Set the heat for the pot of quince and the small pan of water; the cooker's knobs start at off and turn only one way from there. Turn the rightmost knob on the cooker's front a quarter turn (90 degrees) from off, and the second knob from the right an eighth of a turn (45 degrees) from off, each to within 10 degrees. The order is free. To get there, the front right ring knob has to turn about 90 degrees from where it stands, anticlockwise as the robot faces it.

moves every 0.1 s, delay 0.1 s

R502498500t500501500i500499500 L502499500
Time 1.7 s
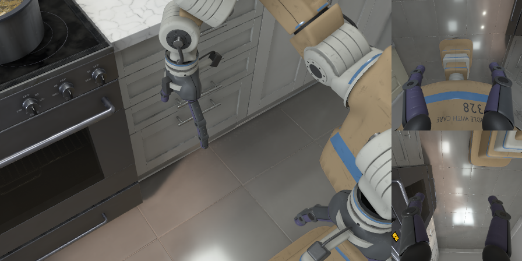C552 R499666386500600500557500418126t500426646i500574647e523591434 L556645305500600500443500582126t500575646i500426647e606572274

R495502497499500503500t500512500i500488500
R485508493497500507500
R474516488495500512500t500510499i500490499e488518501
R464522484494501516500t500507499i500490499e484527503
R459525484493502518500t500506500i500489500e485528503
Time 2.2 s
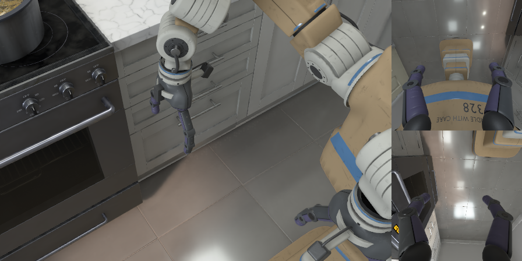C552 R493670383491600496557502418107t500438646i500561647e520594434 L556645305500600500443500582126t500575646i500426647e606572275

R458526483492502520500t500506500i500489500e487529504
R459525484491502520500t500506500i500495500e488532504
R461524485491503520500t500507500i500496500e489534503
R462523487491505520500t500500501i500493500e491535504
R462523488491506520500t500512501i500473498e492535502
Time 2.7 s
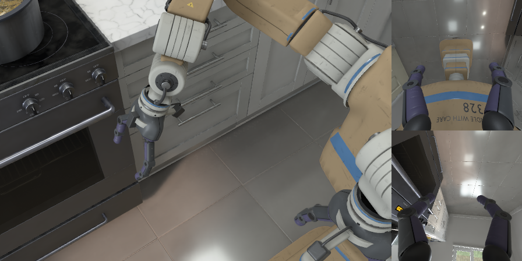C552 R468685374457589483551509414084t500449646i500549647e513609435 L556645305500600500443500582126t500575646i500426647e606572275

R464522490492506519500t500502500i500501500e494534502
R466521492492507519500t500503499i500501500e495528500
R468520494491509519500t500497499i500513500
R471518496491509518500
R474517499492510517500e497525495
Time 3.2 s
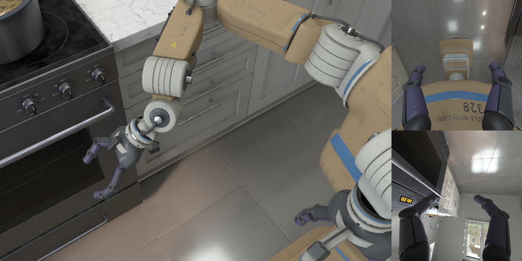C552 R448696369429568480536510407076t500452646i500544647e509624434 L556645305500600500443500582126t500575646i500426647e606573275

R477515501493511517500
R479513503493513516500
R482510505493513515500e492523482
R486509508494514515500e493525481
R490507511495515514500
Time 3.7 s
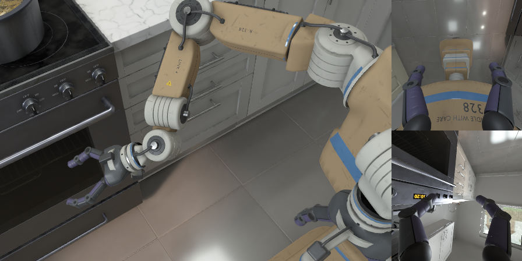C552 R436704371411544491512505401079t500451646i500547646e506635428 L556645305500600500443500582126t500575646i500426647e606573275

R492506513495516513500
R494503514496516512500
R497501517497517512500
R499500519498518511500
R502498522498518510500
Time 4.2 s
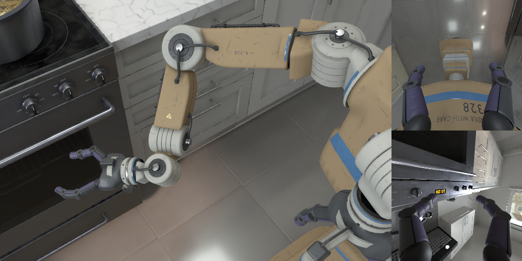C552 R431706380404524516482497402080t500451646i500547646e503644416 L556645305500600500443500582126t500575646i500426647e606572274

R504497524499518510500
R505495526499518509500
R506495529500519509500
R506493532500519509500
R506493533500519508500
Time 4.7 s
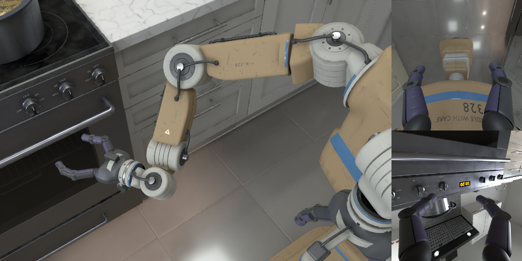C552 R433705394412509547453490413080t500451646i500547646e503652411 L556645305500600500443500582126t500575646i500426647e606572275

R506492535500519508500
R504492538500519508500
R500493542499519508500
R494495544497518508500
R490497540495515507500
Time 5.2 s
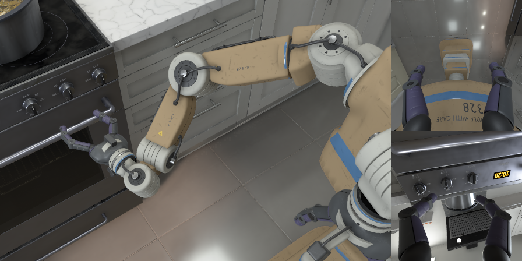C552 R434702415432499574428481433080t500451646i500547646e506658411 L556645305500600500443500582126t500575646i500426647e606572275

R488499531494511505500
R491499518496506503500 L502499499
R497499508
hold
R501497499
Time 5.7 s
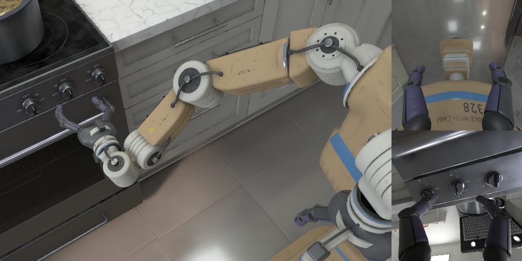C552 R430702427444500583421472446080t500451646i500547646e508664410 L556645305500600500443500582126t500575646i500426647e606572274

hold
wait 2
R503496499
R503495499
hold
hold
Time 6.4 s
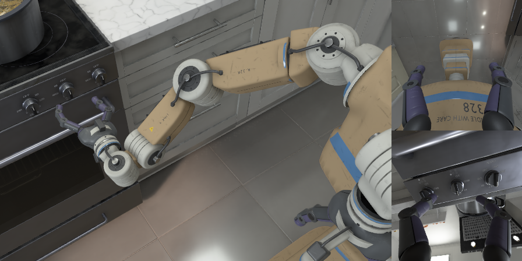C552 R430702427443500582421472445080t500451646i500547646e508664410 L556645305500600500443500582126t500575646i500426647e606572274

R501498500t500502500i500498500
R498498505t500513500i500487500
R494498511
R490498517t500510500i500488500
R489499520t500511500i500488500
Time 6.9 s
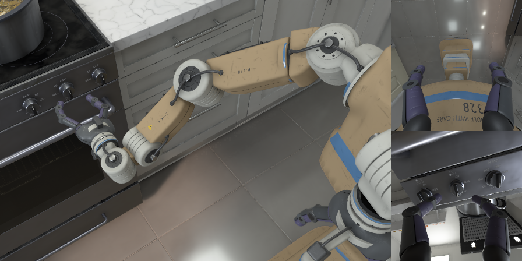C552 R428702430443500582421472446058t500463646i500537646e509664410 L556645305500600500443500582126t500575646i500426647e606572274

R490499519t500511500i500488500
R491498516t500512500i500488500
R494498511t500506500i500495500
R498498506t500509497i500487496
R500497503t500520492i500470487
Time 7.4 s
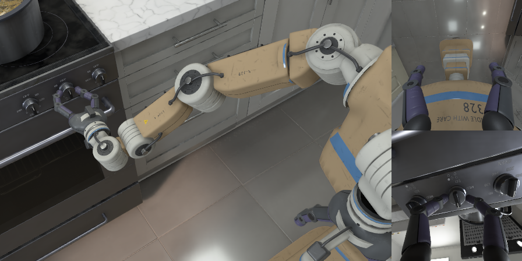C552 R422702438443500582421472446032t500476646i500524647e509666409 L556645305500600500443500582126t500575646i500426647e606572274

Rt500531485i500456475
Rt500532483i500454472
Rt500533483
Ri500454473
R501497501501500499500t500532484
R501497501507500490500
R501497501514500480500
R501497501521500470500
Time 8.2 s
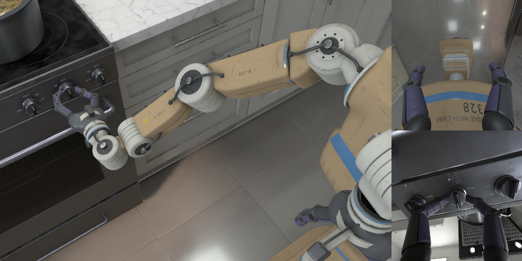C552 R422702438443500582420478445028t500478645i500522645e509666409 L556645305500600500443500582126t500575646i500426647e606572275

R501497501525500464500
R501498501523500466500
R502498501518501473500
R502497501511501484500
hold
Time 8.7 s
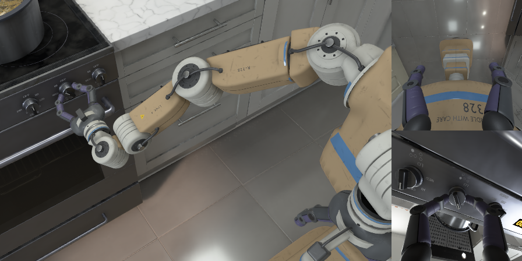C552 R422702438443500582425542448028t500478645i500523645e508663410 L556645305500600500443500582126t500575646i500426647e606572275

R502498501501500499500
hold
Rt500525489i500463482
R504498498t500509497i500486496
R506497495499500501500t500499500i500501500
R511497489498500503500t500497500i500503500
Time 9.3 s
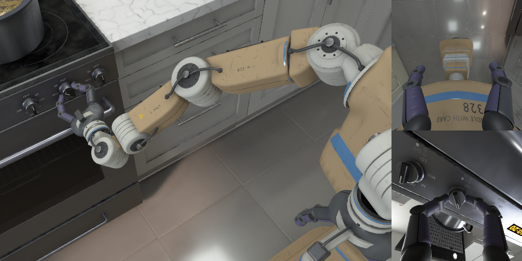C552 R422702438443500582428548450029t500478645i500523646e507662410 L556645305500600500443500582126t500575646i500426647e606572275

R517497484497500505500t500495500i500504500
R522497488495500507500t500492500i500507500
R525498494494500510500t500493501
R530498505491500514500
R533498513490501516500
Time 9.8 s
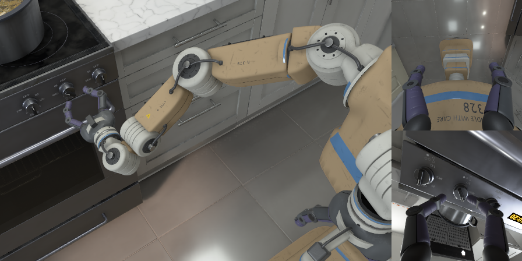C552 R429702433443501582425539447041t500471645i500529646e508660416 L556645305500600500443500582126t500575646i500426647e606572274

R532497520489501516500t500499500
R529498522489501517500i500501500
R519498523491500515500
R510498522493500512500
R501497520494501508500
